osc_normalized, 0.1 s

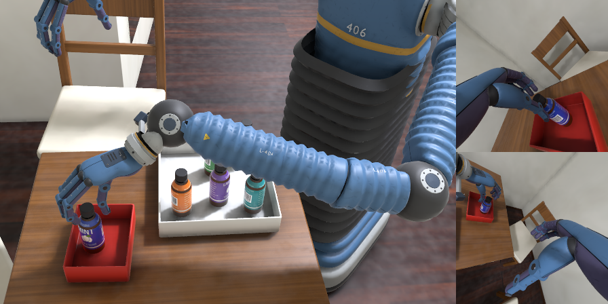R 739 -348 309, 0 0 -100, 100 0 0, 116, tips 15 -27 139, 23 111 142, 6 111 142, -11 111 137. L 948 -106 120, 33 -12 -94, -87 35 -35, 53, tips 15 -8 144, 23 -77 142, 6 -75 142, -10 -75 138. Camera 1288 456 853, -59 -43 -68, -63 77 6

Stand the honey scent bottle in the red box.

[0.000, 0.000, 0.000, 0.000, 0.000, 0.000, -1.00, 0.000, 0.000, 0.000, 0.000, 0.000, 0.000, 0.000, 0.000, 0.000, 0.000, 0.000, 0.000, 0.001, 0.001, 0.012, 0.000, 0.000, 0.000, 0.06, 0.000, 0.000, 0.000, 0.000, 0.000, 0.000, 0.000, 0.000, 0.000, 0.000, 0.000, 0.000]
